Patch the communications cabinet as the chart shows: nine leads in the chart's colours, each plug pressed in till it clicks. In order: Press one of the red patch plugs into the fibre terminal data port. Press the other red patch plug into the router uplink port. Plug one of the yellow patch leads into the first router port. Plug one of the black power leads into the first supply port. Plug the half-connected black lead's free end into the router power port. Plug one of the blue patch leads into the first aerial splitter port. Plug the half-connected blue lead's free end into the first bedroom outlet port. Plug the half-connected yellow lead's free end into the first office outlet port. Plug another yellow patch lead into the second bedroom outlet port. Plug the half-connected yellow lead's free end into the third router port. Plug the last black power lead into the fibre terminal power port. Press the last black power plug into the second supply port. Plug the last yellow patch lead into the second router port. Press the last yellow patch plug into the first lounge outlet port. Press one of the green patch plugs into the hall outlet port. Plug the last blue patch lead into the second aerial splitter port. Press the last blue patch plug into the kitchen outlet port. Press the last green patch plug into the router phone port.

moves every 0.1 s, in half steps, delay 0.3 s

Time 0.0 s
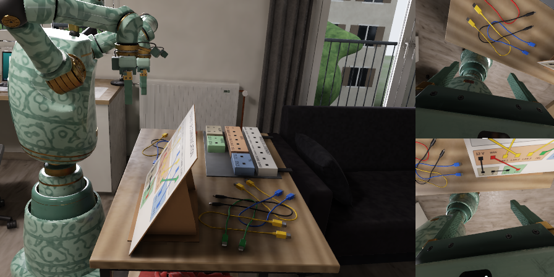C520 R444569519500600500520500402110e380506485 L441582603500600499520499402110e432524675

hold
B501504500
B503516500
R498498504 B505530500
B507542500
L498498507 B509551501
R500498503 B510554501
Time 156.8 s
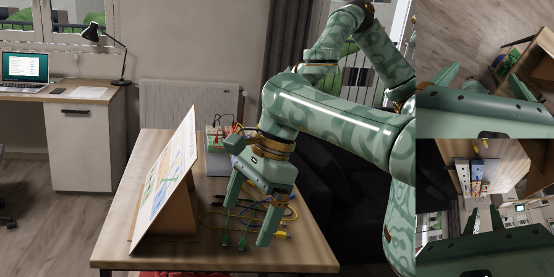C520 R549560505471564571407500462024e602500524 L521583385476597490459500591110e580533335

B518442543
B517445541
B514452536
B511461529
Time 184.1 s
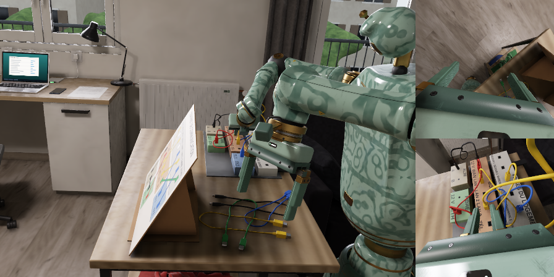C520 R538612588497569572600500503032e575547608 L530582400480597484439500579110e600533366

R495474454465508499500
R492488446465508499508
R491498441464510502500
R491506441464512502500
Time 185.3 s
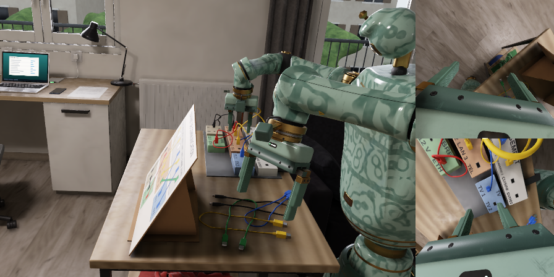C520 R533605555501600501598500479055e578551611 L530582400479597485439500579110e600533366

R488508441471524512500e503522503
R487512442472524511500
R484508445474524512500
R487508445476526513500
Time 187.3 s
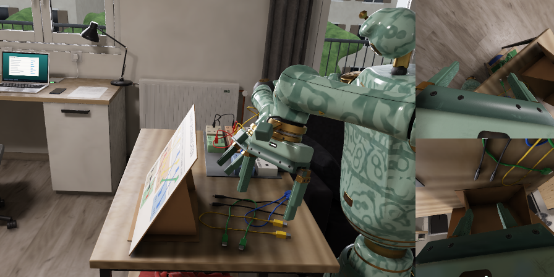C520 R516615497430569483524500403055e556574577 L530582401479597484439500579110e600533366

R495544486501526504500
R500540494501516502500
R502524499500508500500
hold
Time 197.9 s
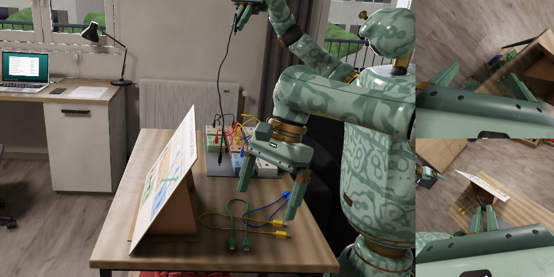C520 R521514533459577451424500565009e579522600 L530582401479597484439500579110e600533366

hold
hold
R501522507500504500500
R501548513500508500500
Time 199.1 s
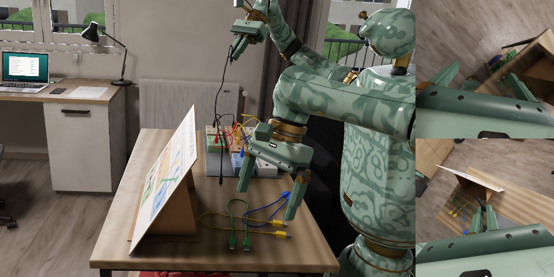C520 R520543542450577459437500578009e587539615 L531582400479597485439500579110e600533365

R497584569499520498500
R496578578502520499500
R496572583503520500500
R497566588500522500500
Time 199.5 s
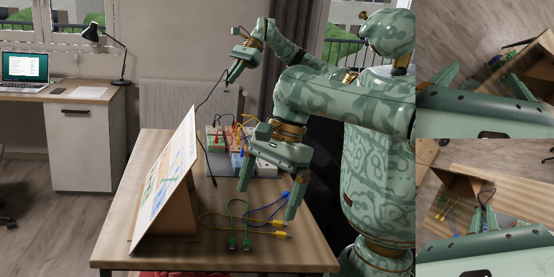C520 R519564555445577467450501586009e597549623 L530582400479597485439500579110e600533365

R497564590500522500500
R497562590500520500500
R495562592502520499500
R495562595502520499500
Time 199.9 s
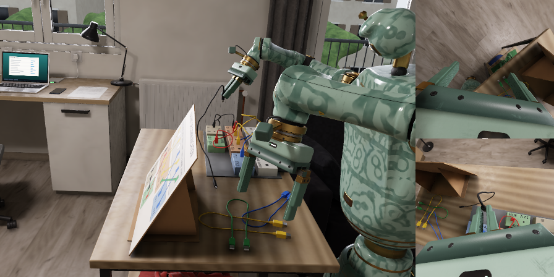C520 R518580574441577477464501593009e610555628 L530582401479597485439500579110e600533365

R495562592500522500500
R497564588500522500500
R497572569500520500500
R498578547500518500500
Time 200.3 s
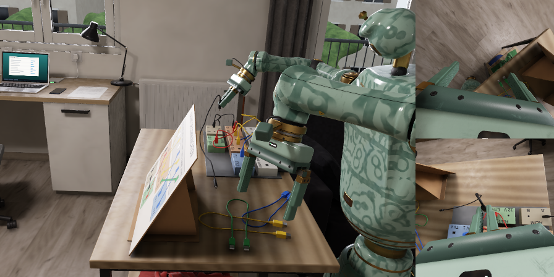C520 R517594595439578486479501598009e619558629 L530582401479597485439500579110e600533365

R500578527501514502500
R501568510501510502500
R500554500500506500500
R500540497
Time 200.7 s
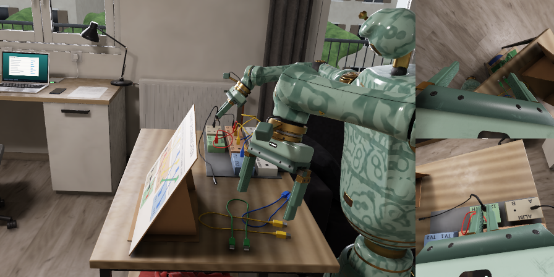C520 R517611609438578495493500600009e621559630 L530582401479597485439500579110e600533365

R502522499
hold
hold
hold
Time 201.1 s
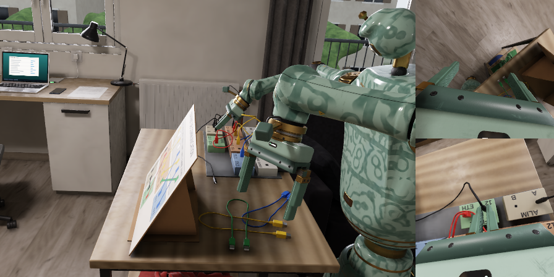C520 R517622609437578498496500600009e619560629 L530582401479597484439500579110e600533366

hold
hold
R500504500
R500510500501502502500
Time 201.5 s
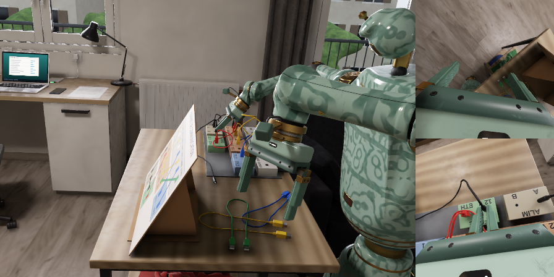C520 R517622609437578498496500600009e619560629 L530582401479597484439500579110e600533366

R502514499
R502512499503502500500
R500510500
R500508500
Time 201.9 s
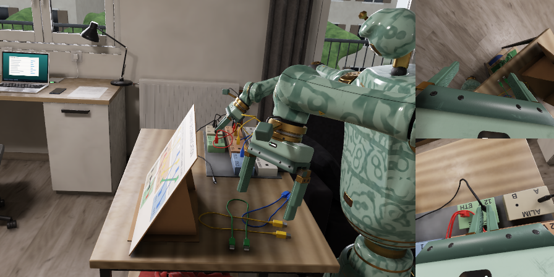C520 R517624609437578499497499600009e618560629 L530582401479597484439500579110e600533366

R502508499
R502508499
R500510500
R500514500
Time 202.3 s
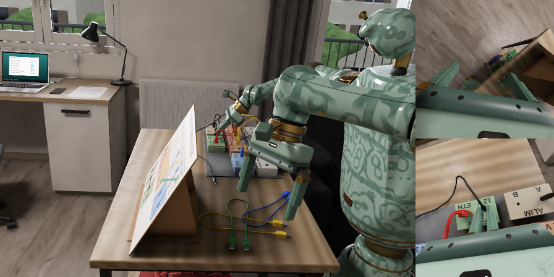C520 R517626609437578500498498600009e617561629 L530582401479597484439500579110e600533366

hold
hold
hold
hold
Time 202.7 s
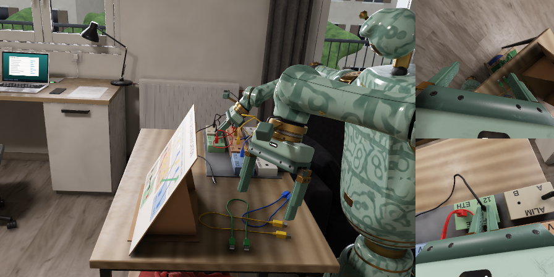C520 R517628609436577500498498600009e617561629 L531582400479597485439500579110e600533366

R497514500
R496518498
R496522498
R494524500
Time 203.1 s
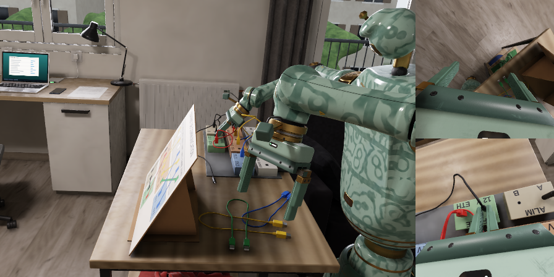C520 R517628609436577500498498600009e617561629 L531582400479597485439500579110e599533366

R494520500
hold
hold
R499510498
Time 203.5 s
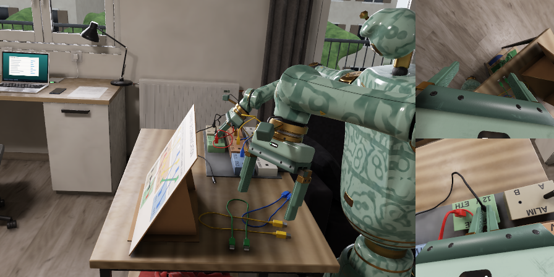C520 R517629609436577500498498600009e616561629 L531582400479597485439500579110e599533366

R499502498
R500500497
R500496497
hold
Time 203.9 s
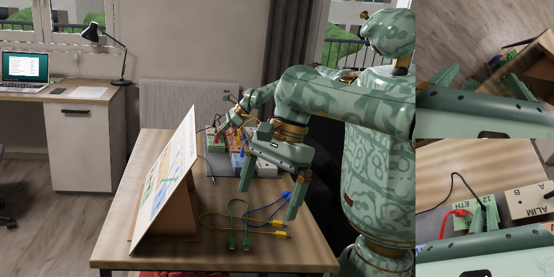C520 R517629609436577500498498600009e617561629 L531583400479597485439500579110e600534365

hold
hold
R502498499498500501512
hold
hold
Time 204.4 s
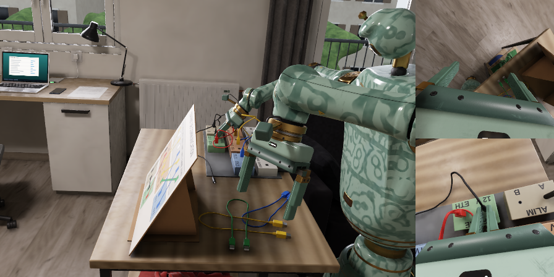C520 R517629609437578500498498600009e617561629 L530582401479597484439500579110e600533365

hold
R503496500
R513478499
R524456500
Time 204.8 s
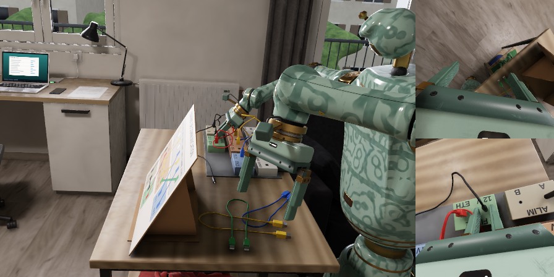C520 R517629609437578500498499600021e617561629 L531582400479597484439500579110e600533365

R527434500
R526418499500502500508
R517420501500514497500
R510430502500528494508
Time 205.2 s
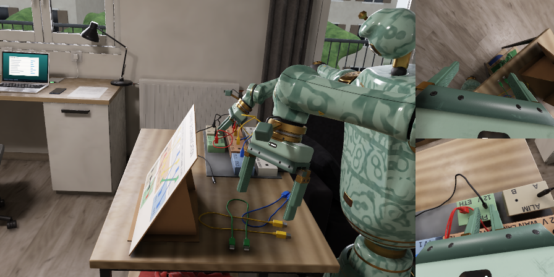C520 R521620609437577500498499600021e623559630 L531582401479597484439500579110e600533365

R505442496499534493500
R502454487499536493507
R502470475498536491500
R498484462496536490508
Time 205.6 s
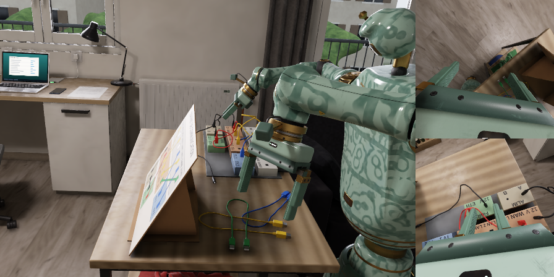C520 R524604609440579510516499599037e624557630 L531582401479597484439500579110e600533366

R496496456495536488500
R496504456494536487504
R495510454494534487500
R496514453491532487500e427498474
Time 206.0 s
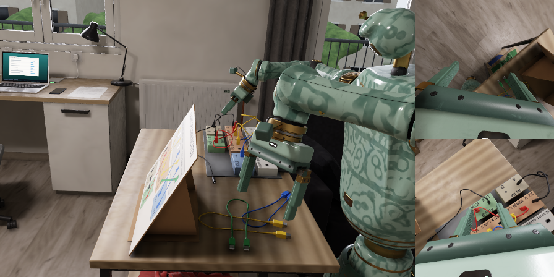C520 R523600601450584523542499591052e612559628 L531582401479597484439500579110e600533366

R498516452490532485500e435492474
R498514452487532485500
R498514452484530485500
R498514452483528483500
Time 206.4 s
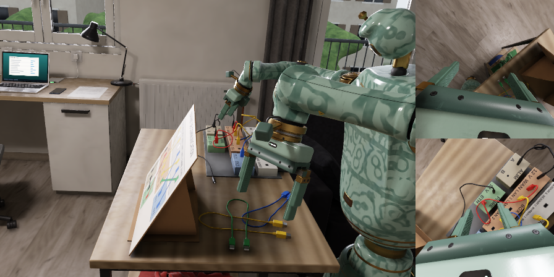C520 R522603591466590529564499577056e596559623 L530582401479597484439500579110e600533366

R499514450481526485500
R499514448478526484500
R498512446477524486500
R495512446476522484500
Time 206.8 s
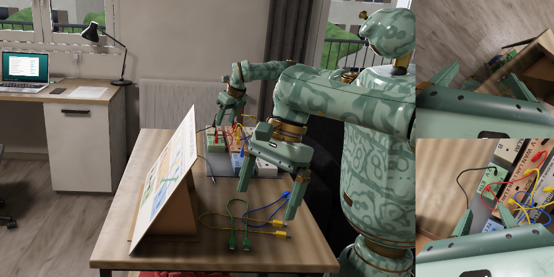C520 R522606580483596522579500561056e585558617 L530582401479597484439500579110e600533366

R495514446474522486500
R495514446473520487500
R496510447471518488500
R497510445468518488500
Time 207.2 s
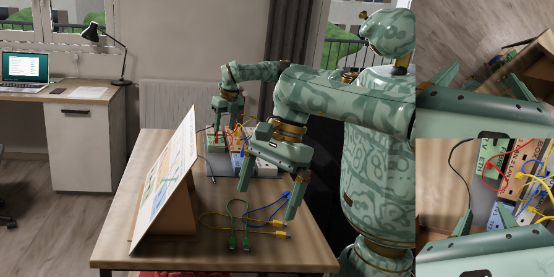C520 R521610568497600506589500546056e578558611 L530582401479597484439500579110e600533366

R494510444468516488500
R492510446468514491500
R495508446467512492500
R495508446465512491500
